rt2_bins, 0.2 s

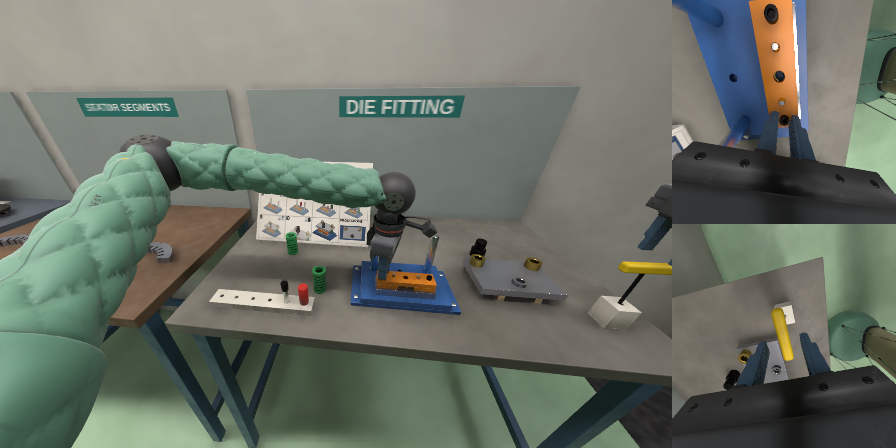R 603 -562 202, 0 0 -100, -100 -5 0, 44. L 597 -37 88, 2 -1 -100, -96 29 -2, 16. Base. Camera 150 10 465, 86 14 -49, 16 -99 0

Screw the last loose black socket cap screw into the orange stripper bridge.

0 128 128 128 128 128 128 153 128 128 128 129 128 133 218 128 128 128
